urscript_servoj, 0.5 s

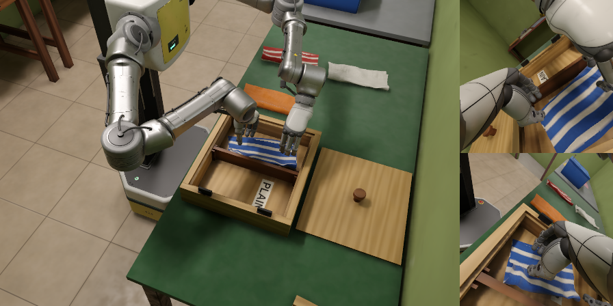R joints 46 75 -48 133 95 -66 -26, 474 -237 71, 0 -15 -99, 0 99 -15, 34, tips 14 25 135, 25 76 135, 6 76 135, -11 76 131. L joints 84 14 -73 75 96 -46 -19, 632 -236 90, 1 -12 -99, 0 99 -12, 29, tips 15 -28 134, 25 -73 136, 6 -73 136, -11 -73 132. Torso joints 627. Base. Camera 751 -1080 1064, -23 59 -77, 93 37 1
servoj([0.8089, 1.3042, -0.8306, 2.3213, 1.6553, -1.1441, -0.4585]) # right
rq_move(171) # right
set_thumb([0.014, 0.025, 0.135]) # right
set_index([0.025, 0.076, 0.135]) # right
set_middle([0.006, 0.076, 0.135]) # right
set_ring([-0.011, 0.076, 0.131]) # right
servoj([1.4670, 0.2504, -1.2770, 1.3128, 1.6802, -0.7951, -0.3359]) # left
rq_move(185) # left
set_thumb([0.015, -0.028, 0.134]) # left
set_index([0.025, -0.073, 0.136]) # left
set_middle([0.006, -0.073, 0.136]) # left
set_ring([-0.011, -0.073, 0.132]) # left
set_torso([0.627])
set_base([0.000, 0.000, 0.0000])

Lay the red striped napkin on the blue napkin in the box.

servoj([0.8294, 1.2945, -0.8264, 2.3400, 1.6568, -1.1558, -0.4210]) # right
rq_move(172) # right
set_thumb([0.015, 0.025, 0.134]) # right
set_index([0.024, 0.075, 0.136]) # right
set_middle([0.006, 0.076, 0.136]) # right
servoj([1.5029, 0.2845, -1.2657, 1.3472, 1.6918, -0.8503, -0.3057]) # left
rq_move(184) # left
set_index([0.025, -0.074, 0.136]) # left
set_base([0.000, 0.000, -0.0003])
